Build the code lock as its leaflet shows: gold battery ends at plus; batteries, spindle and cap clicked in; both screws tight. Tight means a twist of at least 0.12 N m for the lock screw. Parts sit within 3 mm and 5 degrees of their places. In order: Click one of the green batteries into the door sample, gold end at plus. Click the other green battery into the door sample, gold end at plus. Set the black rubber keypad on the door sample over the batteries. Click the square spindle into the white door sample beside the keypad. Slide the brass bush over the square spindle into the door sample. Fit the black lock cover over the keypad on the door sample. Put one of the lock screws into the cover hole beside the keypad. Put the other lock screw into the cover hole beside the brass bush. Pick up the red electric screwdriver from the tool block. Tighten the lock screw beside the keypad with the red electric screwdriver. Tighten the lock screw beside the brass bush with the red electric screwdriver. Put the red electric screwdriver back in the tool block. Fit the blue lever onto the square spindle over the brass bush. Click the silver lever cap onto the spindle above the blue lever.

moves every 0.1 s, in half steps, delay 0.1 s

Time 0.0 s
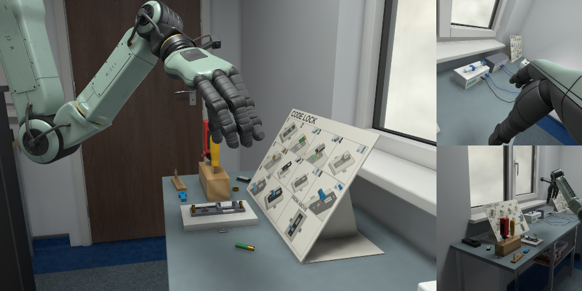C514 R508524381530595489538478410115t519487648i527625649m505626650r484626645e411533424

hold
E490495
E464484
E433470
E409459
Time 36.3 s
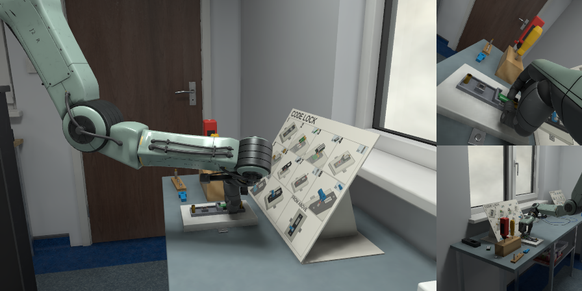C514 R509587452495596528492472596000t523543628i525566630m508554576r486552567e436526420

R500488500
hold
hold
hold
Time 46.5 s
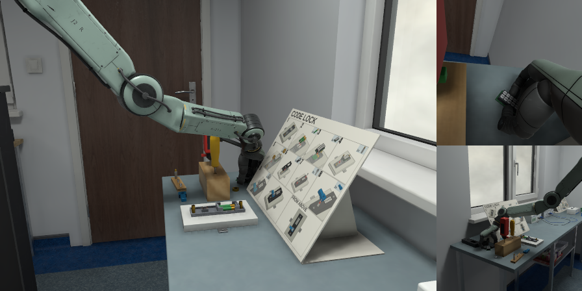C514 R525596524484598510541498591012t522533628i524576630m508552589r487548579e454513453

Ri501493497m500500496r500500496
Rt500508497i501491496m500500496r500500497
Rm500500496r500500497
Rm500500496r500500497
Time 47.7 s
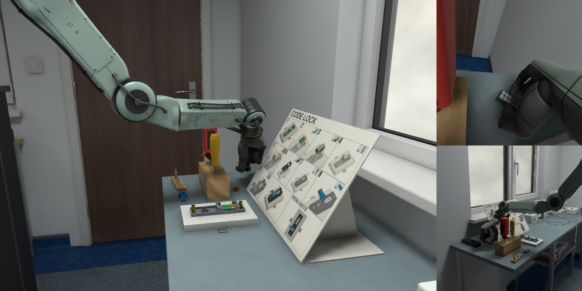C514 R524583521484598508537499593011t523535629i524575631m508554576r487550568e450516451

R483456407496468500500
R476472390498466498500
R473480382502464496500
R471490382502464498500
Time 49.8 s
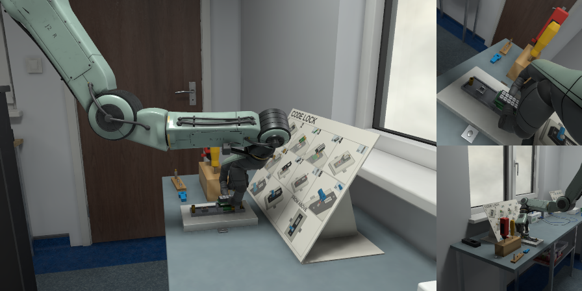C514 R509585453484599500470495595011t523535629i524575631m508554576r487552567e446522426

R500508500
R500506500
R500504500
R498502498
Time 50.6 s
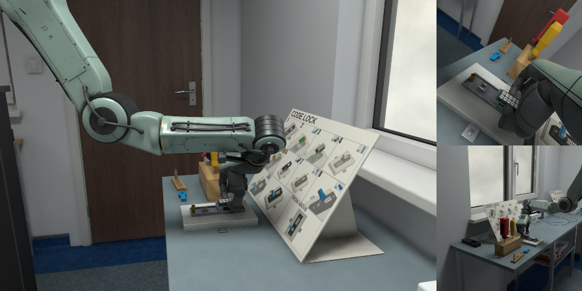C514 R508587453486599503471493595010t523535629i524575631m508554576r487552567e445522425

R500502502493500507500
hold
hold
Rt501506497i501493497
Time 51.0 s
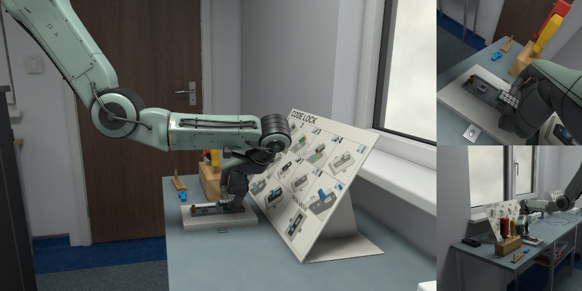C514 R508588453481598497471497596010t523535629i524575631m508554576r487552567e448521426

R500502500t500502499i500498499
Rt500499500i500501500
hold
Rt500498500i500501500
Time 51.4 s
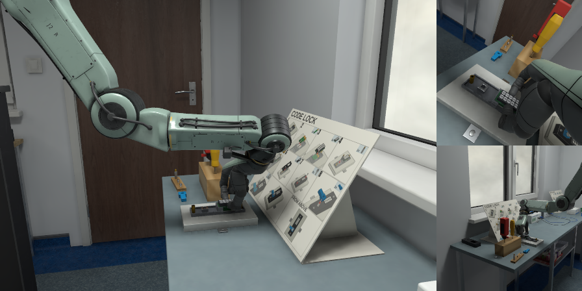C514 R508588453481598497471497596011t523534629i524576631m508554576r487552567e448521426

R500500500t500498500i500502500
Rt500496500i500504500
Ri499506500m500499503r500499502
Rt500499500i499504500m500499507r500497507
Rm500498509r500497508
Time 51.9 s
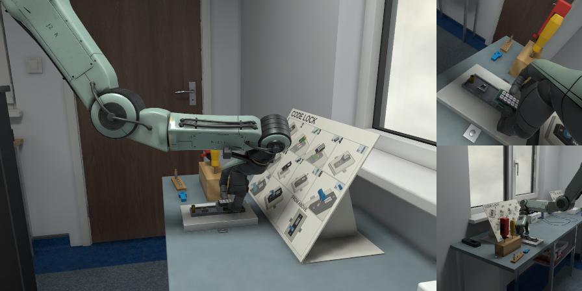C514 R508588453481598497471497596018t523530629i523581631m508553578r487551568e448521426

Rm500499508r500498508
Rm500500506r500499506
Rm500501504
hold
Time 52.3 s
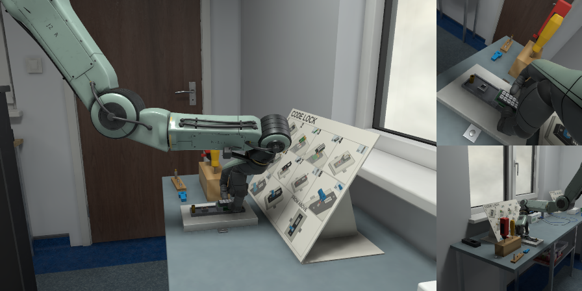C514 R508588453481598497471497596017t522531629i523582631m508552588r487548578e448521426

hold
R500490500
R500478500
R498472500498502500500
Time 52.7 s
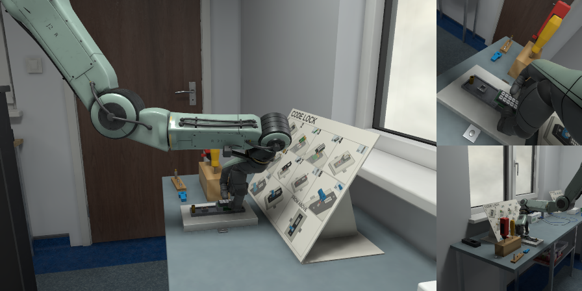C514 R508586453481598497471497596017t522531629i523582631m508552589r487548579e448521426

R494470505498504500500
R481476512498512498500
R466486519498522496500
R452490527495530494500
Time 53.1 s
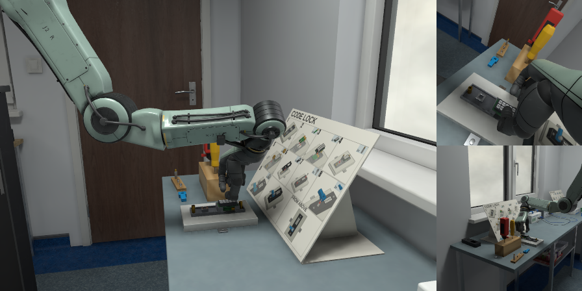C514 R506581455482598497478499598017t522531629i523582631m508552589r487548579e444523426

R443490534495536492500
R437490538495538492500
R431488539493542495500
R428486543493544495500
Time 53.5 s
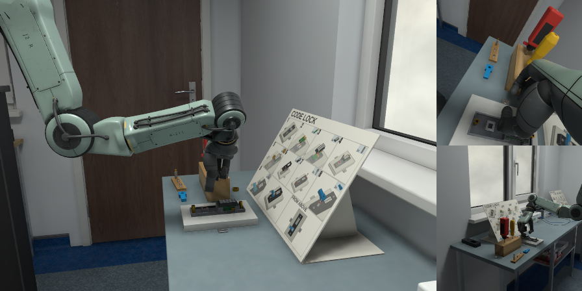C514 R493578462486599497506504600017t522531629i523582631m508552589r487548579e423531427

R426482551493548493500
R427478559491550495500
R439478560493546495500
R457482560496540496500
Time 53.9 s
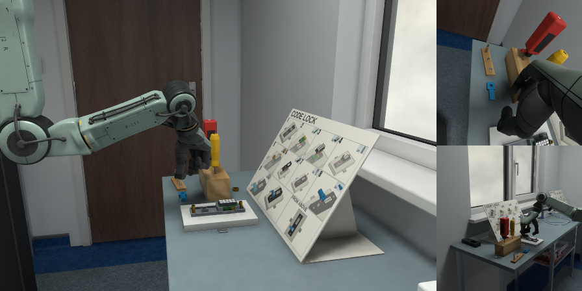C514 R478574474489599494541510591017t522531629i523582631m508552589r487548579e398534426

R467486559496538496500
R474490563498538496500
R480494566499538494500
R484498568499538492500
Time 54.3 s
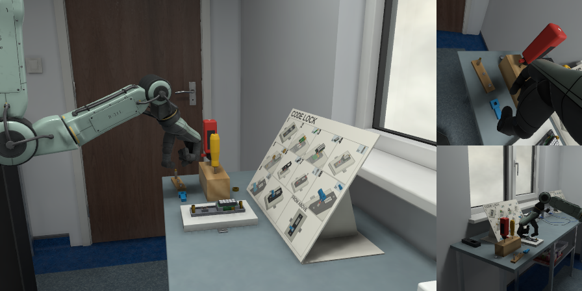C514 R471571488491599494566511574017t522531629i523582631m508552589r487548579e390534421

R486504568503540490500
R486510570505540489500
R486516568507540487500
R486522564507540485500
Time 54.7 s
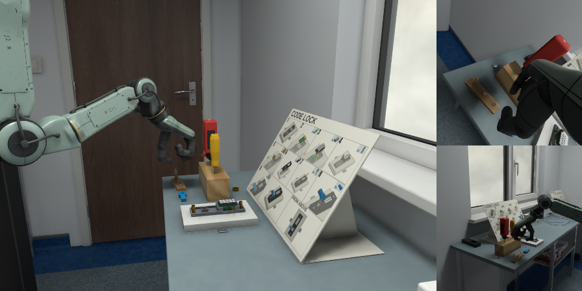C514 R469572503497600497586504551017t522531629i523582631m508552589r487548579e393534421

R485524558509538485500
R486520547509530487500
R489516533507522491500
R492510521504514496500
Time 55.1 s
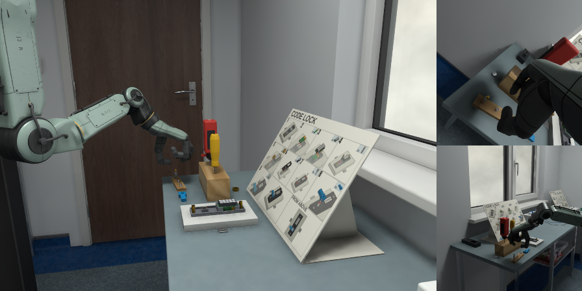C514 R466577515508600501596492527017t522531629i523582631m508552589r487548579e397534424

R497506510502508498500
hold
hold
R500500500
hold
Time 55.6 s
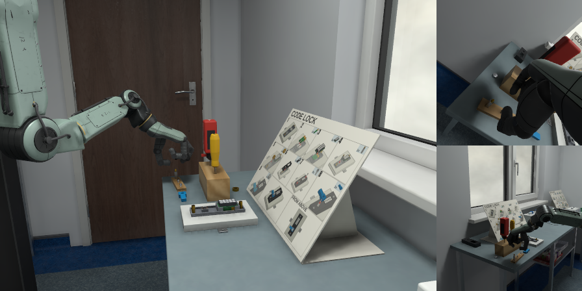C514 R465578517509600502597490522017t522531629i523582631m508552589r487548579e398534426

R498502502t500503500i501496500
R499508508t500505500i501495500
R500520516502502500500i501495500
R498532526i500497500
R497538528
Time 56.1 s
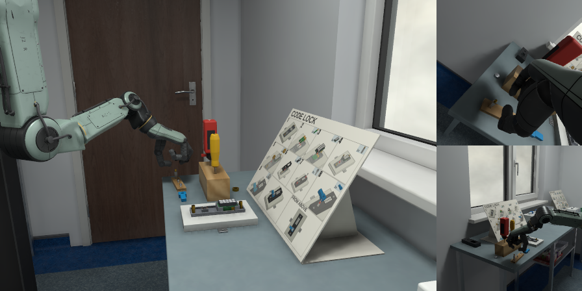C514 R465581519509600502597490521011t523535629i524577631m508552589r487548579e398534428

R498538518t500498499i500498499
R499532506t500501499i500496498m500500498r500500498
R500524502t500501500i499500500m500500501r500500501
R500514500t500501500i500499500m500500501r500500501
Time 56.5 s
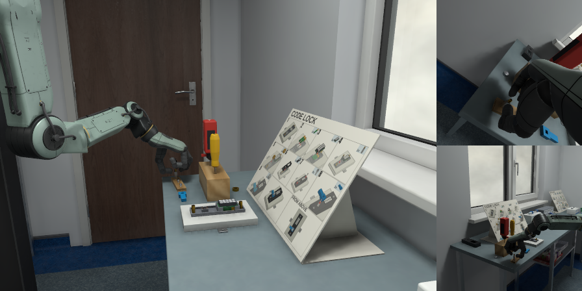C514 R465589523509600502597490521009t522535628i524575630m508552589r487548579e399534431

R500506500t500500501i500502501
hold
hold
hold
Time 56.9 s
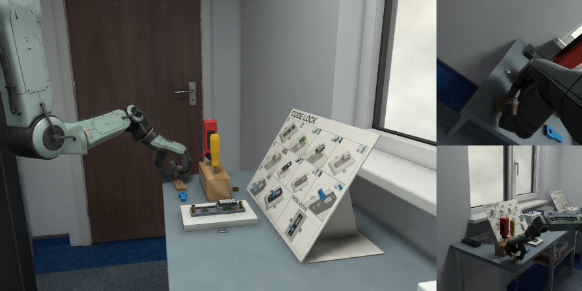C514 R465591523509600503597490521009t522536629i524576631m508552590r487548580e399534431

Rt500503500i500497500
Rt500505500i500495500
hold
Ri501495500
Rt500502500i501495500
Rt500502500i501495500
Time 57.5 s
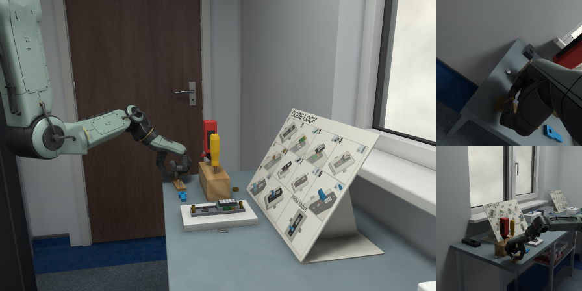C514 R465591523509600503597490521002t523541629i524571631m508552590r487548580e399534431

Rt499503500i500495500
Rt500500499i500498500
Rt500502498i500498498m500500499r500500499
Rt501506496i501495496m500500496r500500497
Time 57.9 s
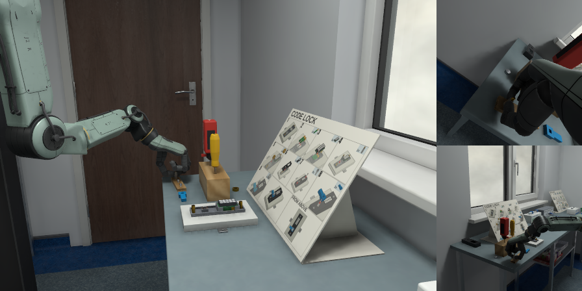C514 R465590523509600503597490521000t522542629i525566631m508552590r487548580e399534431

Rt501509495i501493495r500500496
Rt501508496m500500496
Rt501508497i501492497m500500496r500500496
Rm500500496
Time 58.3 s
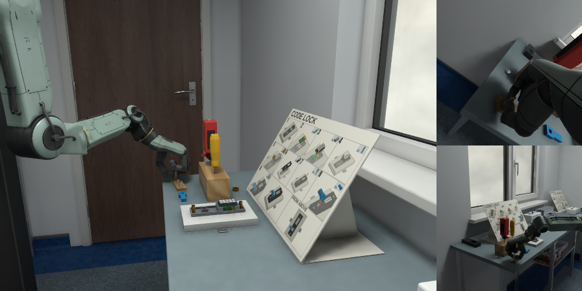C514 R465591523509600503597490521000t522543628i525566630m508553586r487548576e399534431

Rm500500496r500500497
Rm500500496r500501497
hold
R500494500m500500497r500501497
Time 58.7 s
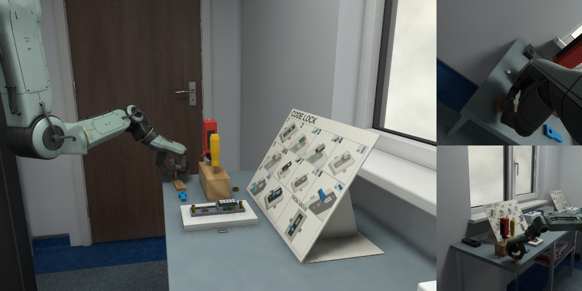C514 R465591523509600503597490521000t522543628i525565631m508553580r487549572e399534431

R500484500m500501497r500501497
R500474498500498500500
R501468494498496502500
R504468484496488504500m500501499r500502499
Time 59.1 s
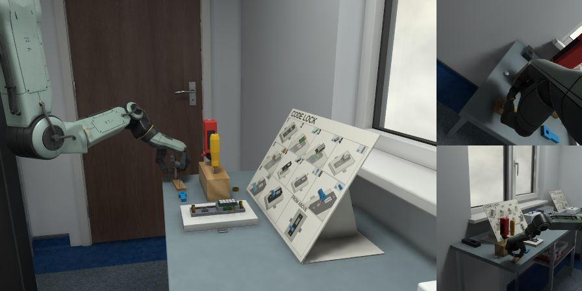C514 R465587523509600503597490522000t522543628i525565631m508554577r487550569e399534430

R507472467495476507500
R510476453491468509500
R513478443491462511500
R512480439493460511500
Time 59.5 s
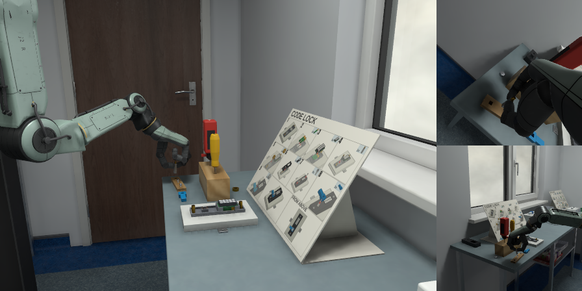C514 R466581516504600499593496537000t522543628i525565631m508554576r487552568e397534425

R512482437493458511500
R512486437495458509500
R512488435497460508500
R514490430497460508500
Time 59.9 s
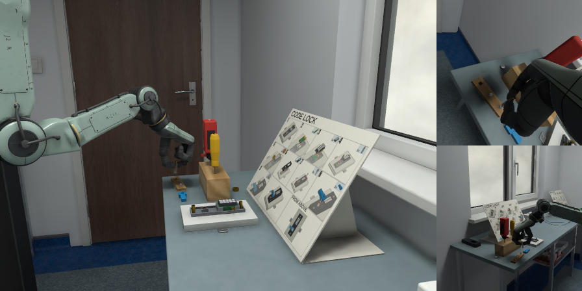C514 R468577502497600495576505564000t522543628i525565631m508554576r487552568e392534420

R516492430499460506500
R518494430502462504500
R522496430504464502500
R526500431504466502500
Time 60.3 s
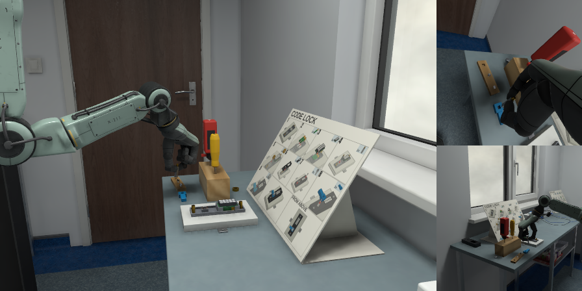C514 R471575487494600495554508584000t522543628i525565631m508554576r487552568e389534421

R528502431506466501500
R533504429508464501500
R543506426508462499500
R549508423510462497500
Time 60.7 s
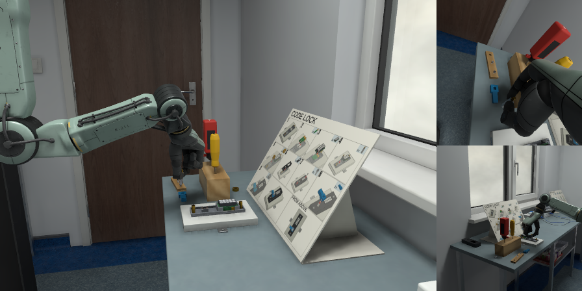C514 R477575472495600500530502596000t522543628i525565631m508554576r487552568e393534425

R551512425510464497500
R554514431510466497500
R547516447508472497500
R535516465504480498500
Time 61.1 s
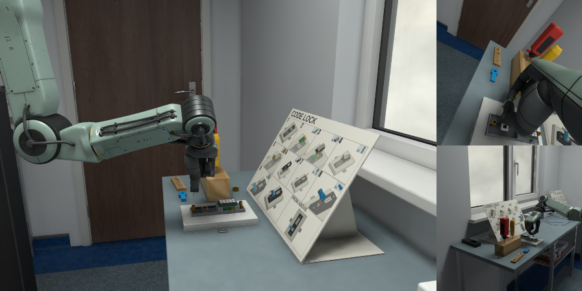C514 R488578456497600508502492600000t522543628i525565631m508554576r487552568e409533425

R518518482502490498500
R505518493500496500500
R498512500
hold
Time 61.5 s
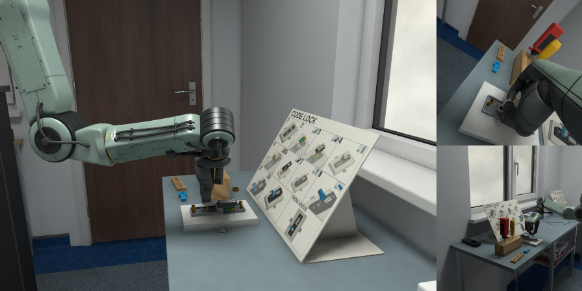C514 R493581451497599511493489599000t522543628i525565631m508554576r487552568e417532424

R500500500
hold
R500500500
R502504500498500500500
R502508500
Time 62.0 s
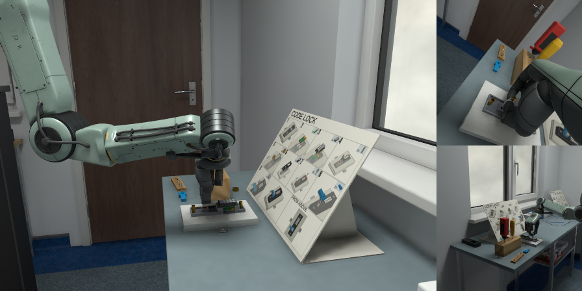C514 R493582451497599510493490599000t522543628i525565631m508554576r487552568e416532424

R502510500
R502512500
R500512500
R500508500i502492495
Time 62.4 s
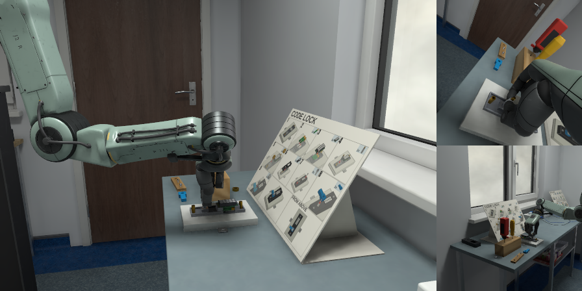C514 R493584450497600509493490599000t522543628i525565631m508554576r487552568e417532424

hold
hold
R500502500
R500506500t502513494i502487492m500499501r500499501
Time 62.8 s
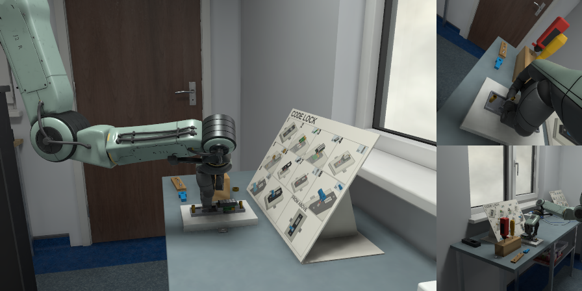C514 R493585451497600509493490599000t523543628i526565631m508554576r487552568e417532424

R500512500t503520489i504481487
R500516500t503521488i504481486
R498520498t503522488i504480486r500501499
Rm500501499
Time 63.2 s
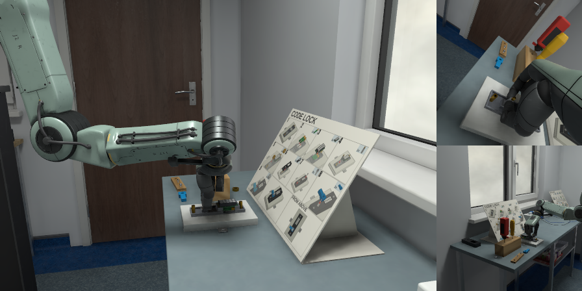C514 R493586451497599510492490599000t523543628i525565630m508554577r487551568e417532424

R498518500
R498518500
hold
Rt502517492i503484491
R498512500t501506498i501494498
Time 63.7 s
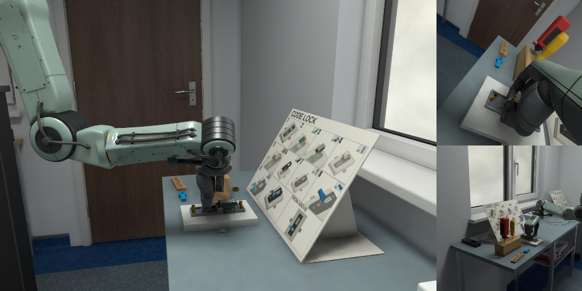C514 R493586450498600510492490599000t523543628i525566630m508554576r487552567e417532424

R498506500t500499500i501500500
R498502500i500501500
R500496500t500499500
R500490500t500499500i499501500
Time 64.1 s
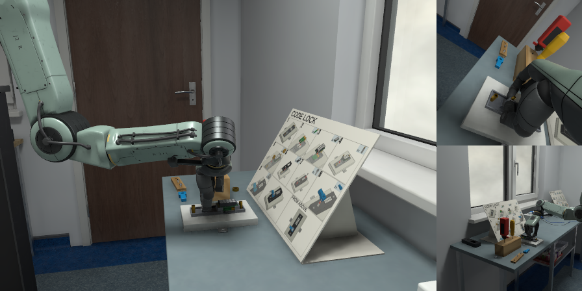C514 R493586450497600509492490599000t523542628i525567630m508554576r487552567e417532424

R500486500t500497500i500503500
R500480500t500492500i499509500m500499504r500498503
R500476500m500498508r500497507
R500480500t500497501m500498509r500497508
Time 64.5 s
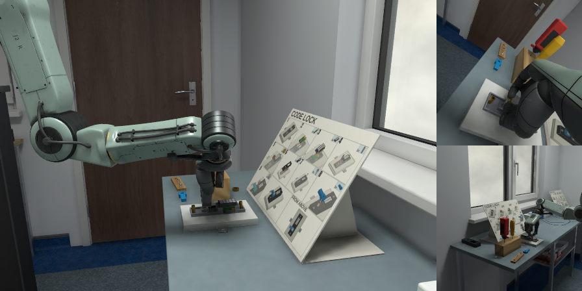C514 R493583450497600509493490599007t523537628i524573630m508554578r487551569e417532424

R500488500m500499508r500498507
R500494500t500502500m500500506r500499505
Rt500501500r500500504
hold
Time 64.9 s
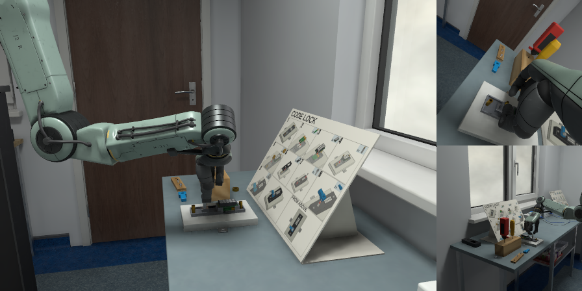C514 R493580450497600509493490599009t523536628i524576630m508552588r487548578e417532424

Rm500500501
Rt499498500i499502500
R506494501500500498500t500494500i499506500
R517488506501500494500t500493501i499506500
R530482519503498490500t500495500
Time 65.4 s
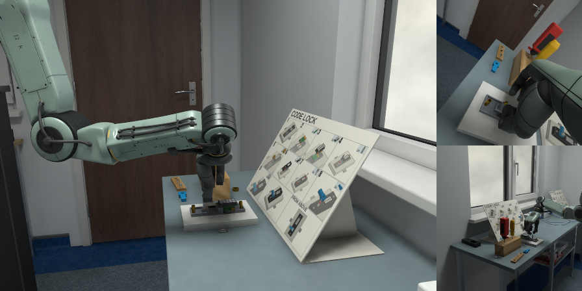C514 R494579451498600509492490599014t522533628i523580630m508552589r487548580e417532424

R543478534505496487500i500502500
R556482557507496487500
R562490579507496487500
R565496590505494491500
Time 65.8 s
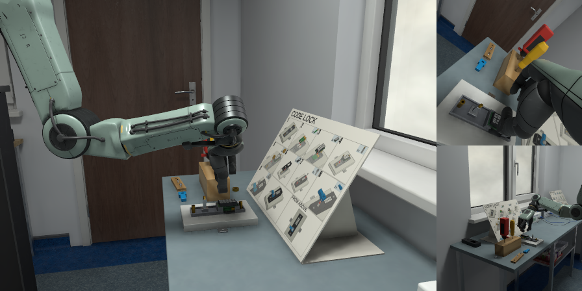C514 R505575461507599513489488599019t522530628i523583630m508552589r487548580e423531425

R563502596504494496500
R556516601500496500500
R546528602496496502500
R533534595490494505500
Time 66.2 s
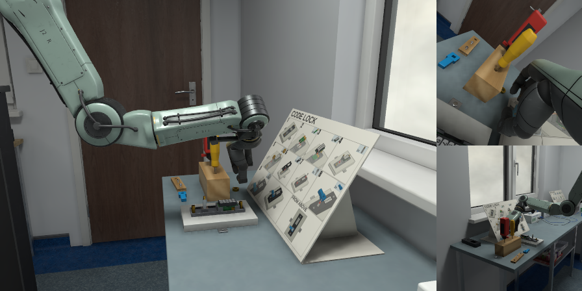C514 R518578482507599514484487598019t522530628i523583630m508552589r487548580e437526431

R522536586489496507500
R513532571489498507500
R507524556490500505500
R503516536492500503500
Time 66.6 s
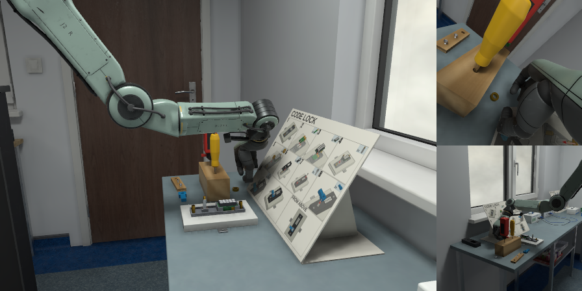C514 R523585499501600505482495598019t522530628i523583630m508552589r487548580e450518441

R500510520496500502500
R499504508498500500500
R500500502
R500500500
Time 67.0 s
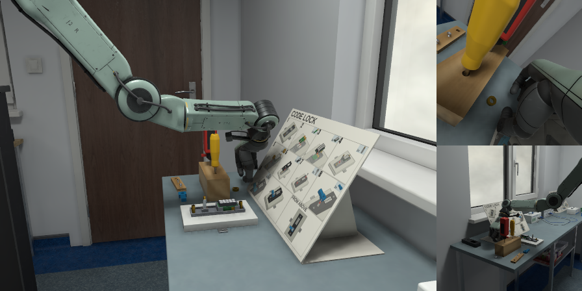C514 R523587503500600502482498598019t522530628i523583630m508552589r487548580e454515445

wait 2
R496506498
R490512499
R480520498
R474528496502500500500
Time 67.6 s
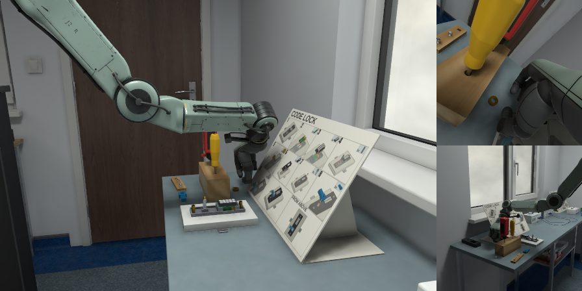C514 R522588503500600502482498598019t522530628i523583630m508552589r487548580e453516445

R476532496
R484530498
R492524499
R496516500
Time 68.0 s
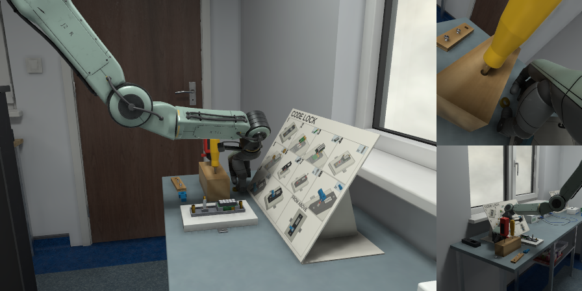C514 R517594502500600503482497598019t522530628i523583630m508552589r487548580e449518444

R500508500
hold
hold
R500502500t500501501i500499501
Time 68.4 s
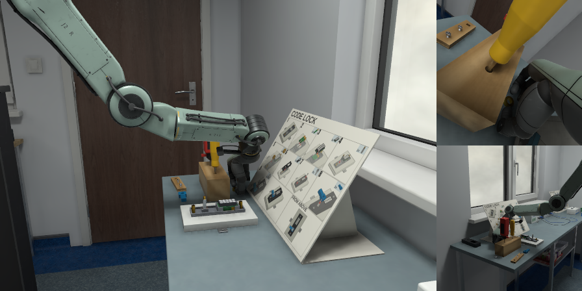C514 R517596502500600503482497598019t522530628i523583630m508552589r487548580e449518444

Rt500505501i500496501
Ri500495500
Rt500504500i501495500
Ri501495500
Ri501495500
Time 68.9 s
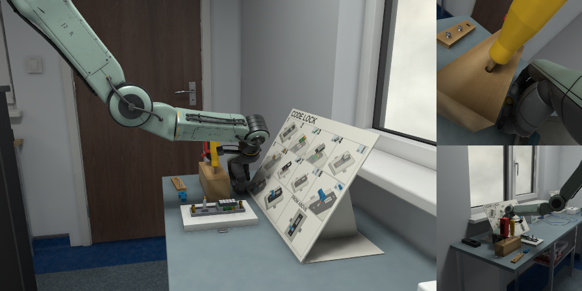C514 R517596502500600503482497598012t522534629i523578630m508552589r487548580e449518444

Rt500502500i500495500
Rt500503500i500495500
Rt500504500i500495500
Rt500501499i500499499
